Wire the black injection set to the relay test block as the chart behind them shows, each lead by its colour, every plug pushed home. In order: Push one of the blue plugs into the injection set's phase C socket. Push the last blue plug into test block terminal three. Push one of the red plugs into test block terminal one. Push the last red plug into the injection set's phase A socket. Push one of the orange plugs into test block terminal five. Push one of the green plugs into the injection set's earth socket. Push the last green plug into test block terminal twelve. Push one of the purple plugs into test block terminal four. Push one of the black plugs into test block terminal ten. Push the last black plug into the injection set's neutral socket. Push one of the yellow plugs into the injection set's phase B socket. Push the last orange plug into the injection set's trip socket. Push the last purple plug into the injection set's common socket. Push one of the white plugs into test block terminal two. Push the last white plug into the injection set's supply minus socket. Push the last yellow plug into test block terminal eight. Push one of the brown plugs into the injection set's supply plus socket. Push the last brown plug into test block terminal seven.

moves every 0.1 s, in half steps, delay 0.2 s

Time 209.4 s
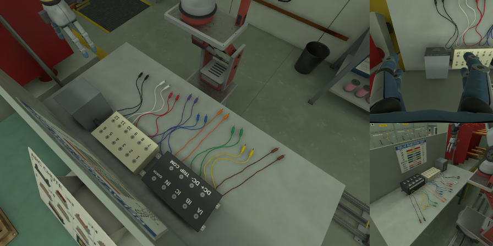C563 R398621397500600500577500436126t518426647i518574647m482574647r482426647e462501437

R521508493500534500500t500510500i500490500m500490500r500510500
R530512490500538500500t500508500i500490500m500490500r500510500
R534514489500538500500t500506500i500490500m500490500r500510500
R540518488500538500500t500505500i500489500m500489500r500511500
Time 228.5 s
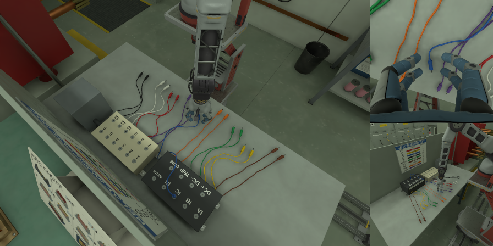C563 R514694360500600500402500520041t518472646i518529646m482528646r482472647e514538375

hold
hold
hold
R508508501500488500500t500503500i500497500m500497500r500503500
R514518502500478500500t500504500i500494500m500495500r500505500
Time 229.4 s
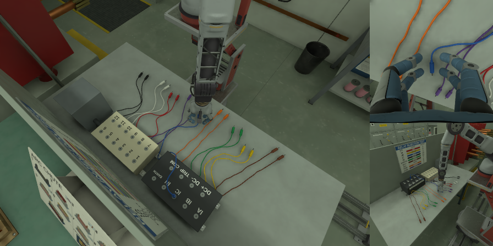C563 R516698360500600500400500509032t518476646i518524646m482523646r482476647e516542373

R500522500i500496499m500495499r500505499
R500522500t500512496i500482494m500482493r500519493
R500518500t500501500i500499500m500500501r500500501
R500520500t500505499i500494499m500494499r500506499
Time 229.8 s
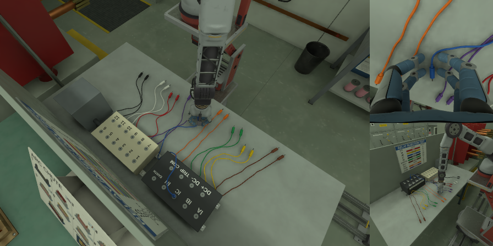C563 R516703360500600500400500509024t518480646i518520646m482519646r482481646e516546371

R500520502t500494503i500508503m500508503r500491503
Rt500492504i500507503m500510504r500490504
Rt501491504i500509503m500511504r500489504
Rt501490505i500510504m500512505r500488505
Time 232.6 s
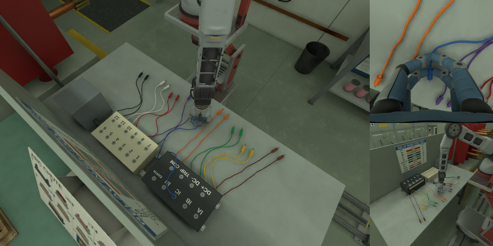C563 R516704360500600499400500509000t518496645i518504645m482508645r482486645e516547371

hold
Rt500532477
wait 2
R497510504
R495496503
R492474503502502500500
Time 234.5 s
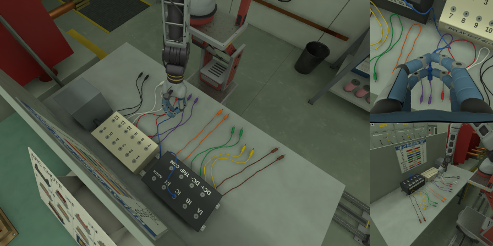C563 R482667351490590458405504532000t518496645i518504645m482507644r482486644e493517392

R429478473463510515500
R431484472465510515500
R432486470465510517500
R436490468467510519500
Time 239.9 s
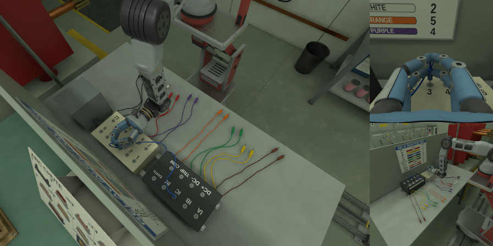C563 R431675320437500422422496563000t518496645i518504645m482507644r482486644e472581371

R500512500
R502510502
R504512503
R502516502
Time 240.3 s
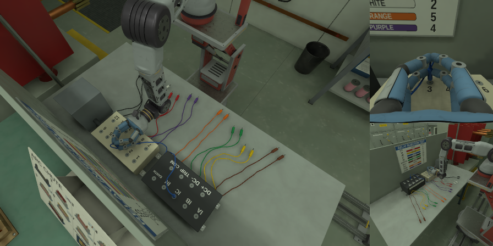C563 R431677320437499422422496563000t518496645i518504645m482507644r482486644e472583370

R502518502
R502516502
R502518502
R502520502
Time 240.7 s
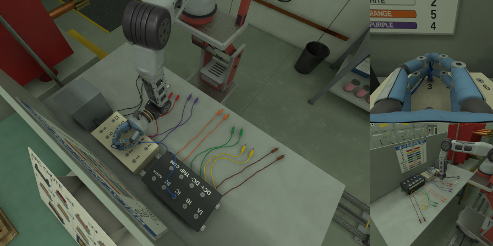C563 R432679320437499422422496563000t518496645i518504645m482507644r482486644e472585370

R502520502
hold
hold
R502510502t500528480i500461468m500462472r500539474
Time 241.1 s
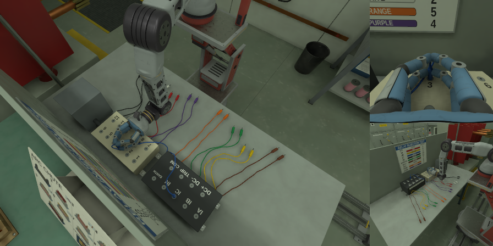C563 R432680320437498422422496563000t518496645i518504646m482507644r482486644e472586370

R502506502t500509493i500482487m500482489r500520490
R502504502t500486500i500512499m500510500r500496500
R502502502t500477501i500523501m500520502r500486502
R502500502i500526503m500523502r500484502
R505496505i500516502m500516502
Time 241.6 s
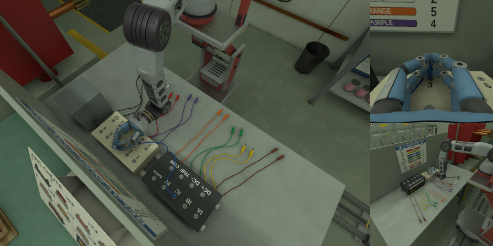C563 R432680320437500422422496563002t518489644i518507643m482511644r482485644e472586370

R517494519m500506501r500495501
R529492537502498498500m500500501r500499500
R543484555509492495500m500499500r500501500
R553476564518490490500
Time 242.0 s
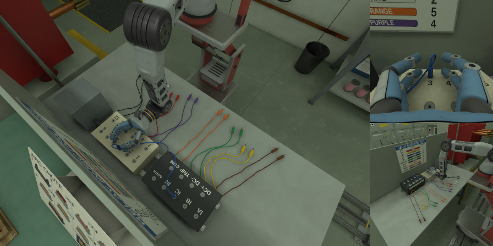C563 R434679323437500422422496563040t518472646i518528646m482529647r482471647e474584370

R551470564526488486500m500499500
R546468555531488484500
R537470550531488482500
R536474546529490480500
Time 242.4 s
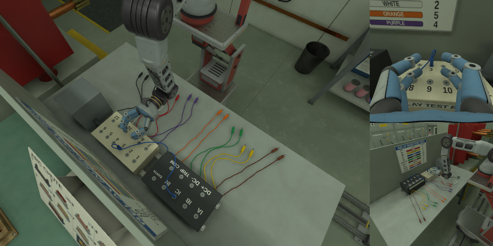C563 R443675334443513419418494557040t518472646i518528646m482528647r482472647e474574371

R532476543529490478500
R534478541531490478500
R532480541530492476500
R532484541530492476500
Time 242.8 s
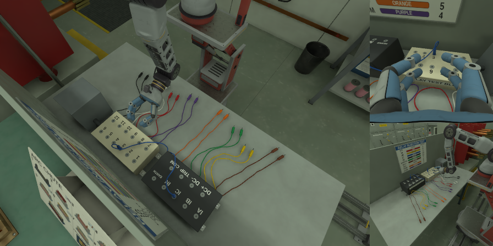C563 R452670345454541421413495548040t518472646i518528646m482528647r482472647e474549378

R530486541530494476500
R530490541530494476500
R532494541531496478500
R534496543533498481500
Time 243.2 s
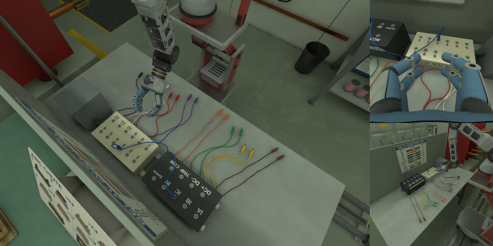C563 R459667354466563430410499543040t518472646i518528646m482528647r482472647e475532386

R538498544535498483500
R536504544535498483500
R536508544535498483500
R538514546535498483500
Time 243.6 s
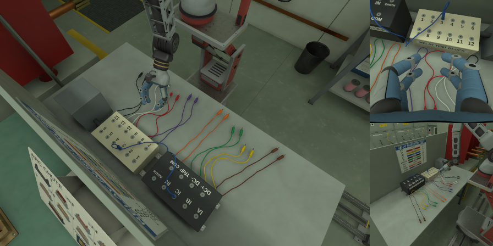C563 R467667364477581447409501542040t518472646i518528646m482528647r482472647e480521393

R540520546537498483500
R538526546537498485500
R539534548535496485500
R539544548535496485500
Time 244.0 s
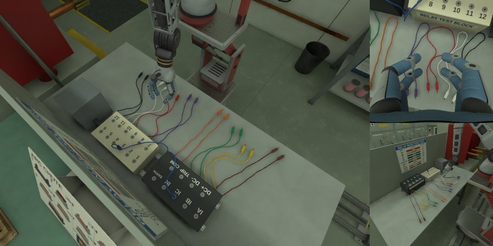C563 R475671374487594469409501541040t518472646i518528646m482528647r482472647e484517395

R540560546535496485500
R538572546534496487500
R527572534523496493500
R517562521510498497500
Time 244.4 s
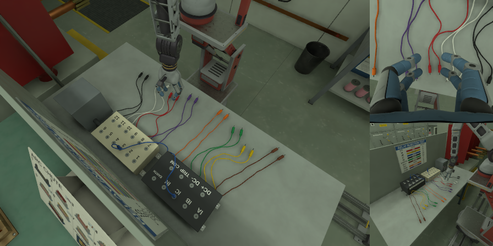C563 R483682385498600493408501539040t518472646i518528646m482528647r482472647e485526387

R508546511
R503532505
R500516500
hold
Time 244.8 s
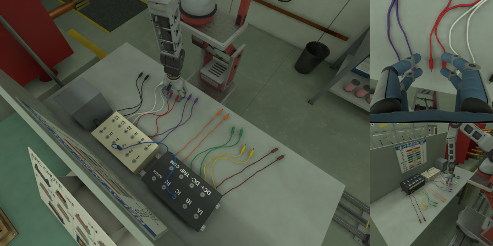C563 R487693390500600501407500537040t518472646i518528646m482528647r482472647e484536381

hold
R500500500
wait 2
R502508500t500502501i500497501m500496500r500504500
R506518503t500504501i500496501m500494500r500505500
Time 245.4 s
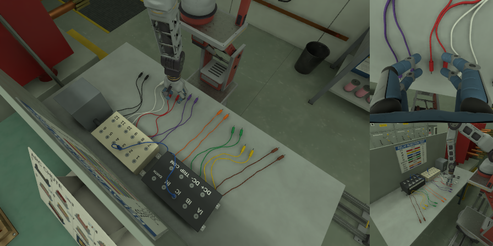C563 R487695390500600500407500537040t518472646i518528646m482528647r482472647e484538380

R504524503t500504500i500495500r500505500
R502526500t500506500i500494500m500494500r500505500
R500526500t500502499i500498499m500498499r500501499
R500526500t500510497i500485495m500486495r500514496
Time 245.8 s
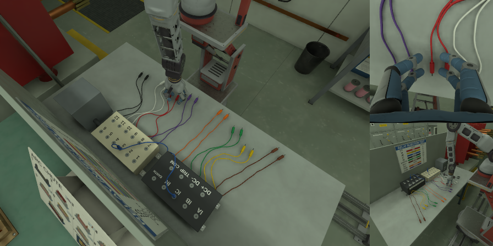C563 R487698390500600500407500537032t518476647i518524647m482522647r482476647e484541378

R500522500t500501500i500498500m500499500r500501500
R500522500t500504499i500494499m500495499r500505499
R500518500t500512496i500483494m500484494r500516494
R500522500t500498502i500503502m500504502r500497502
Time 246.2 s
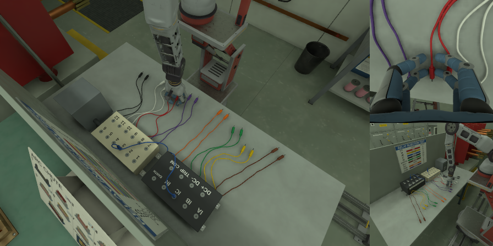C563 R487703390500600500407500537018t518482645i518516645m482515645r482484645e483547375

R500522500500502500500t500497502i500503502m500502502r500498502
Rt500494503i500506503r500498503
Rt500493503i500507503m500504503r500496503
hold
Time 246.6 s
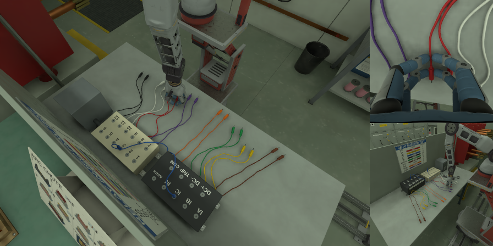C563 R487704390500600500407500538004t518489643i518509643m482511643r482487643e483548375

Rt500496503i500503502m500500502r500500502
Rt500507498i500488495m500485495r500515495
Rt500518491i500472484m500470484r500531484
Rt500527484i500463472m500459471r500541472
R500516500i500465473m500459472r500541472
R498508500
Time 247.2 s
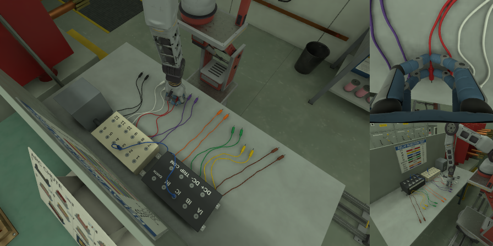C563 R487704390500600500407500538000t518491643i518505642m482510643r482488643e483548375

R498494500i500467475
R499472496r500541472
R497448490t500525484m500459471r500542471
R494422475496498501500t500526484i500467474m500459470r500542470
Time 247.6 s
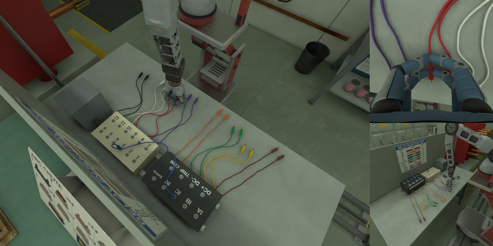C563 R487703390500600500407500538000t518492643i518503641m482509643r482488644e483547375

R488408460490498503500
R484408445481498505500
R481416437475498508500i500466474m500458469r500542469
R476426430468498511500
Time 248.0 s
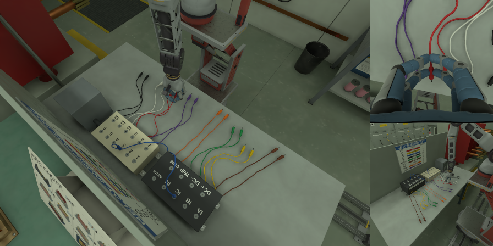C563 R485684382498600493407501537000t518492643i518503642m482510644r482489644e486527386

R474436427464500513500t501527483
R473448425464500513500i500466473r500543469
R472456427464500513500
R470462427462500513500
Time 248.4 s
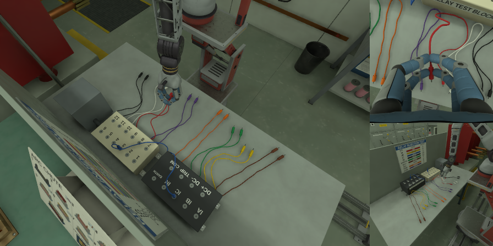C563 R480672368491596472407502536000t518492644i518503642m482509644r482489644e489518393

R470468429461500515500m500458468
R470474431463500515500
R469480433463500515500
R467484435463500515500
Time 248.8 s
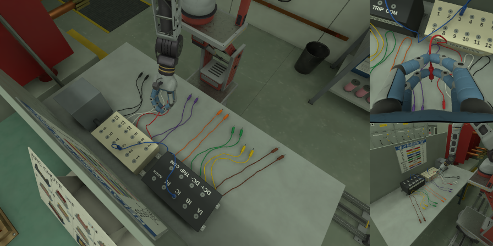C563 R473663350482582445406503535000t518492644i518503642m482510644r482489644e488518393

R467488435463500515500
R469490437465504519500
R470496441468508524500
R472500443470510524500i500465472m500457468
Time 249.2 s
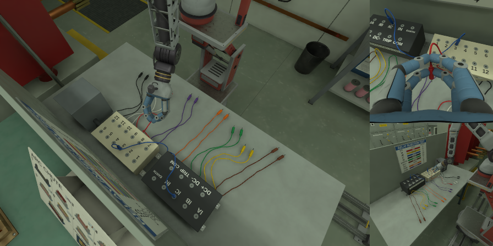C563 R467660336473563427407501535000t518493643i518503642m482510644r482489644e486526387

R472502445470512524500
R471506447471514522500
R469510447469514520500t500526483r500544468
R469514447469516520500
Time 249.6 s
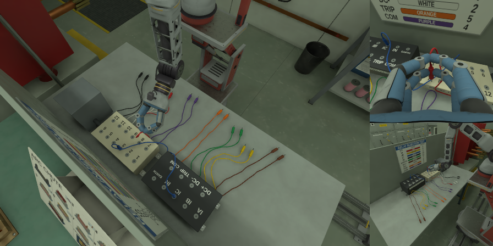C563 R461659325460544420410495542000t518493643i518503642m482509645r482489645e487535380

R469518449467516517500
R471526449467518515500m500457467
R470532453468518513500
R477534462472516510500
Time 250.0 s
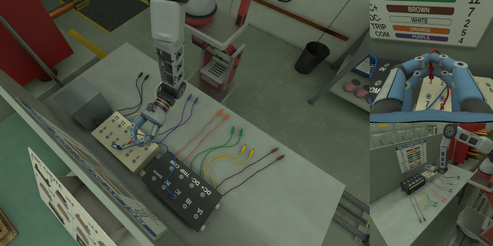C563 R454662314447519418415495553000t518493643i518503642m482509645r482489645e489552372

R481534475479512507500
R488532482487506504500
R494528489
R497520495498502500500
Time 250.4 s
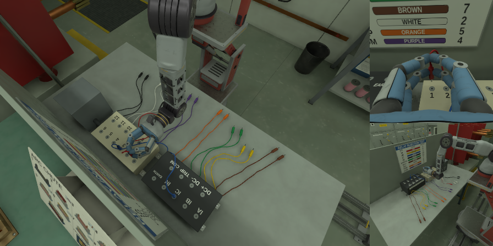C563 R449669307438500422422500562000t518493643i518503642m482509645r482489645e491574366

R498510498
R500506500
hold
hold
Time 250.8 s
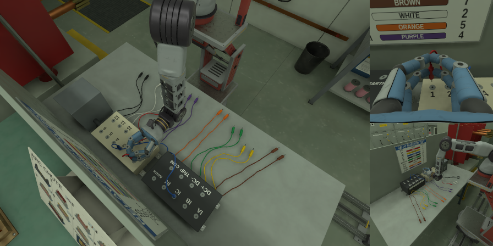C563 R448672306437500422422501563000t518493643i518503642m482509645r482489645e491578365

hold
R500502500
R500506502
R499510504
R499512504498500498500
R500512502
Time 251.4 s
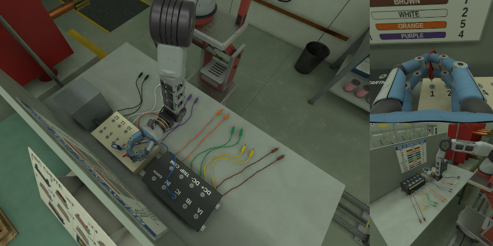C563 R448673306437500422422500563000t518493643i518503642m482509645r482489645e491579365

R500512500
R500512500
R500512500
R500512500
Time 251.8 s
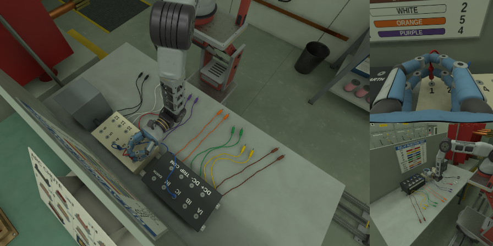C563 R448675307437500422422502563000t518494643i518503642m482509645r482489645e490581365

R500512500
R500512500
R500514500
R502514502
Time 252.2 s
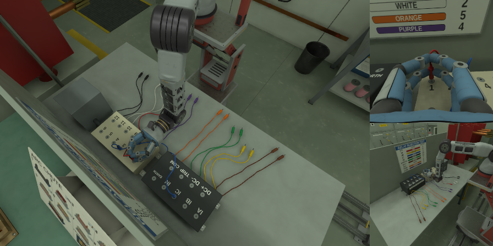C563 R448677307437500422422502563000t518494643i518503642m482509645r482489645e490583365

R502516502
R502516502r500544467
R502520502
R502520502
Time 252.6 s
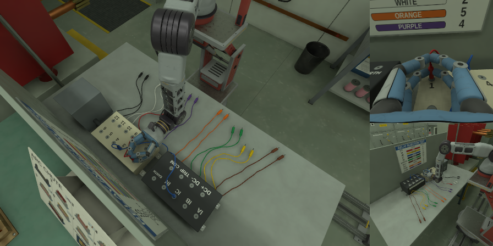C563 R448679307437499422422502563000t518494643i518503642m482509645r482489645e490585365

R501522504
hold
R501514504
hold
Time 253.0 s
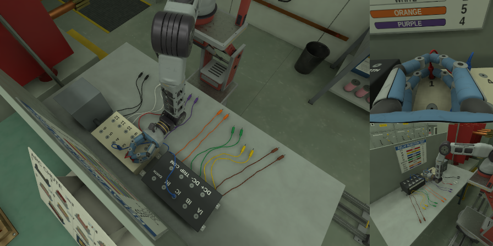C563 R448680307437499422422502563000t518494643i518503642m482509645r482489645e490587365

hold
R502512502t500522486i500469477m500461472r500540472
R502508502t500506496i500488493m500481489r500521489
R500506502t500486502i500514503m500508500r500494500
R500504500t500479504i500525505m500518502r500484502
R502500502i500525505m500520502r500481502
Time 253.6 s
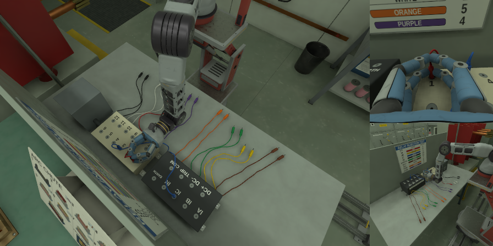C563 R448681307437500422422502563000t518490643i518504642m482511645r482488645e490587365

R507496507m500515502
R517496521500498500500t500497500i500506500m500505500r500495500
R529494537502496500500
R541484554510490499500m500499500
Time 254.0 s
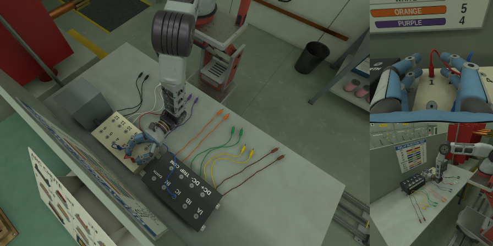C563 R449680308437500422422502563039t518472647i518527647m482528647r482471647e491586365

R547474566519486497500r500501500
R543470565527482494500
R536470558531482492500
R527472552532482489500
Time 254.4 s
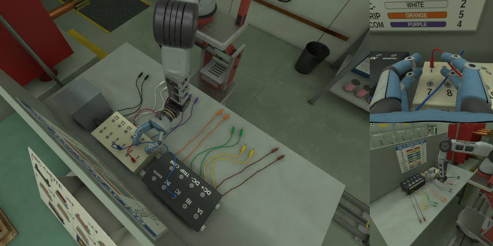C563 R459676321445512417416496555040t518472647i518528646m482528646r482472647e492574365

R525474550532484487500
R521476550534486487500
R519476549533486485500
R515480551533486481500
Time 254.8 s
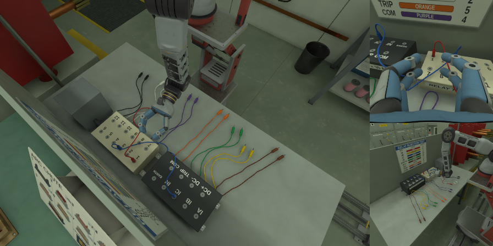C563 R465671332457535417410492543040t518472647i518528646m482528647r482472647e489555370

R515482551531488478500
R515486551531490478500
R515488551531492478500
R512492554535496481500
